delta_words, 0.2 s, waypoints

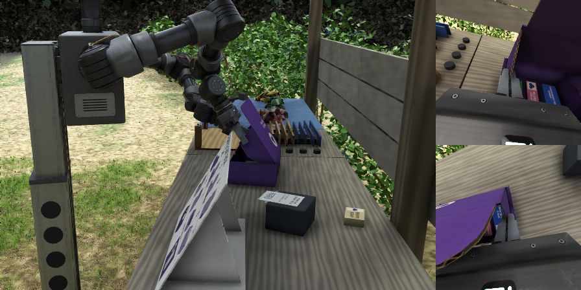R 94 401 1512, 54 84 -11, -20 1 -98, 2. L 138 432 1735, 91 38 -16, -17 -1 -98, 2. Base. Camera 562, 0 27 96, 100 -1 0

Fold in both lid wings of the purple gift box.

R up 2 tipaway 0 open 16 L down 1 near 1 tipaway 0 close 2 B500500500
